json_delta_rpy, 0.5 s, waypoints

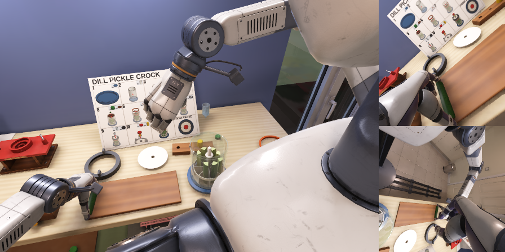R 400 111 301, 45 14 -88, -63 75 -21, 9, tips 15 30 124, 15 64 126, 7 44 74, -10 40 66, -21 39 59. L 470 365 25, 0 0 -100, -96 29 0, 71, tips 15 12 123, 15 -104 124, 6 -43 74, -10 -41 66, -21 -39 59. Base. Camera 2 203 621, 72 -29 -63, -39 -92 -2

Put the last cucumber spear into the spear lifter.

{"right": {"position": {"x": 0.0, "y": 0.1, "z": 0.0}, "grip": 0.13, "thumb": {"thumb_x": 0.0, "thumb_y": -3.0, "thumb_z": 0.0}, "index": {"index_x": 0.0, "index_y": 3.0, "index_z": -1.0}, "middle": {"middle_x": -0.1, "middle_y": 0.0, "middle_z": 0.0}, "little": {"little_x": 0.2, "little_y": 0.0, "little_z": 0.0}}, "left": {"position": {"x": 0.0, "y": -0.2, "z": -0.4}, "rotation": {"roll": -0.5, "pitch": 0.0, "yaw": 0.0}, "grip": 0.55, "thumb": {"thumb_x": -0.6, "thumb_y": -15.6, "thumb_z": 3.3}, "index": {"index_x": 0.1, "index_y": 11.4, "index_z": 3.4}, "middle": {"middle_x": 0.0, "middle_y": 0.0, "middle_z": -3.0}, "ring": {"ring_x": 0.0, "ring_y": 0.0, "ring_z": -3.0}, "little": {"little_x": 0.0, "little_y": 0.0, "little_z": -3.0}}, "base": {"forward": 0.0, "left": -0.2, "turn_left": 0.0}}
